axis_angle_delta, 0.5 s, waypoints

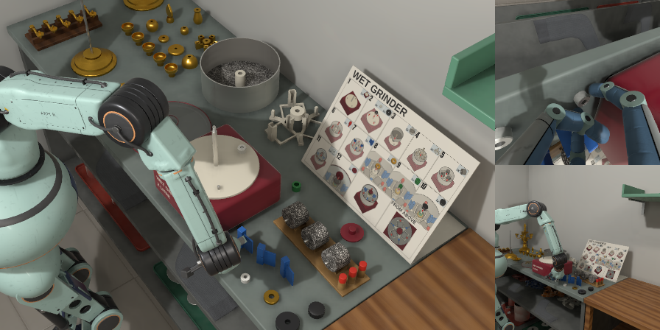R 311 -365 11, 36 49 -80, 47 65 60, 38, tips 0 29 103, 23 13 147, -23 14 147. Base. Camera -229 -1202 1365, 41 55 -73, 81 -59 0

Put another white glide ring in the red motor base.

position: 0.0 0.0 0.0; rotation: -0.79 -0.04 -0.61 0.1; gripper: 3.1; thumb: 0.0 0.0 -0.1; index: -0.6 -0.3 0.1; middle: 0.5 -0.4 0.1
